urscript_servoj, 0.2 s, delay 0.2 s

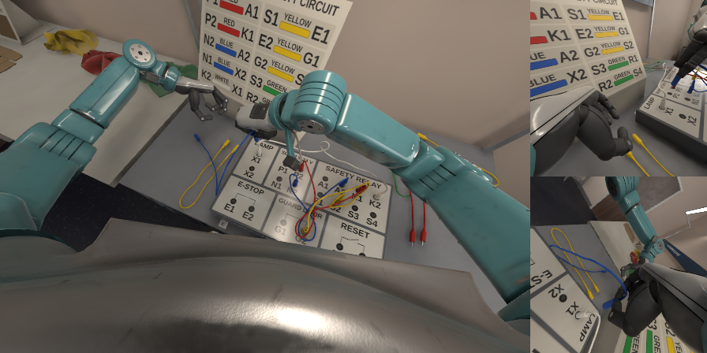R joints 62 15 -66 117 40 -74 5, 419 76 993, 34 5 -94, 22 97 13, 0, tips 17 36 106, 19 54 109, 6 45 63. L joints 54 42 -39 73 102 -79 -20, 503 214 942, -44 -41 -80, -69 72 1, 10, tips 18 -29 107, 18 -65 108, 6 -43 74. Torso joints 320. Base. Camera 125 9 1354, 44 6 -90, 14 -99 0
servoj([1.0783, 0.2630, -1.1481, 2.0485, 0.6931, -1.2938, 0.0800]) # right
rq_move(255) # right
set_thumb([0.017, 0.036, 0.106]) # right
set_index([0.019, 0.054, 0.109]) # right
set_middle([0.006, 0.045, 0.063]) # right
servoj([0.9370, 0.7261, -0.6882, 1.2675, 1.7884, -1.3860, -0.3557]) # left
rq_move(229) # left
set_thumb([0.018, -0.029, 0.107]) # left
set_index([0.018, -0.065, 0.108]) # left
set_middle([0.006, -0.043, 0.074]) # left
set_torso([0.320])
set_base([0.000, 0.000, 0.0000])

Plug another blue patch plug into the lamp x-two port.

servoj([1.0237, 0.1724, -1.1720, 2.0667, 0.4995, -1.4982, 0.3706]) # right
set_thumb([0.018, 0.047, 0.100]) # right
set_index([0.021, 0.043, 0.102]) # right
servoj([0.8831, 0.8349, -0.6999, 1.3701, 1.6390, -1.2514, -0.4945]) # left
set_thumb([0.018, -0.028, 0.107]) # left
set_index([0.017, -0.064, 0.108]) # left
